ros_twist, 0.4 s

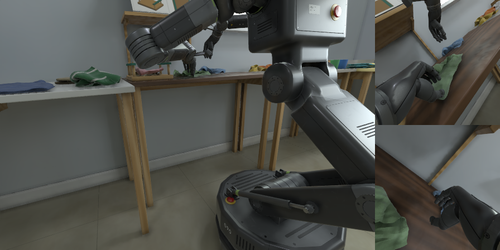R 667 -36 902, 13 0 -99, 99 0 13, 37, tips 15 21 124, 21 73 126, 4 73 125, -13 74 122, -28 75 109. L 514 156 806, 47 -28 -84, -73 42 -55, 25, tips 15 -27 125, 21 -67 125, 4 -67 125, -13 -67 122, -28 -69 109. Base. Camera -452 625 848, 87 -38 -32, -41 -91 -3

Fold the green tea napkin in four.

right_twist: {linear: {x: -0.035, y: 0.085, z: -0.011}, angular: {x: -0.01, y: 0.09, z: 0.10}}
right_gripper: {position: 0.038}
right_thumb: {thumb_x: 0.000, thumb_y: 0.000, thumb_z: 0.000}
right_index: {index_x: 0.000, index_y: 0.000, index_z: 0.000}
right_middle: {middle_x: 0.000, middle_y: 0.000, middle_z: 0.000}
right_ring: {ring_x: 0.000, ring_y: 0.000, ring_z: 0.000}
right_little: {little_x: 0.000, little_y: 0.000, little_z: 0.000}
left_twist: {linear: {x: 0.000, y: 0.000, z: 0.000}, angular: {x: 0.00, y: 0.00, z: 0.00}}
left_gripper: {position: 0.031}
left_thumb: {thumb_x: 0.000, thumb_y: -0.002, thumb_z: -0.002}
left_index: {index_x: 0.000, index_y: 0.000, index_z: 0.000}
left_middle: {middle_x: 0.000, middle_y: 0.000, middle_z: 0.000}
left_ring: {ring_x: 0.000, ring_y: 0.000, ring_z: 0.000}
left_little: {little_x: 0.000, little_y: 0.000, little_z: 0.000}
cmd_vel: {linear: {x: 0.000, y: 0.000}, angular: {z: 0.000}}
